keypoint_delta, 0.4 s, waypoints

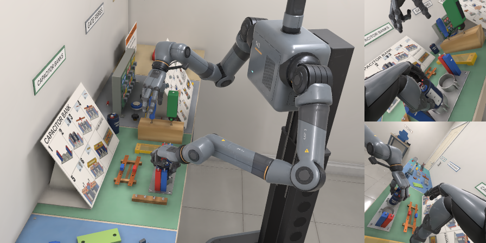R -57 817 1434, -8 98 -19, -34 -21 -92, 96, tips 17 -13 122, 29 106 123, 6 107 125, -13 40 72. L -9 982 1278, -23 95 18, 77 30 -56, 45, tips 17 -15 124, 26 -76 125, 6 -76 124, -13 -42 57. Base. Camera 1056, 3 52 85, 100 -6 0

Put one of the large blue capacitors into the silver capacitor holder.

R477511517494495494517506515t500512502i499488501m500488500r500501495 L500500500490496507510504493t500501500i500500500m500500500r500500500 B500500500
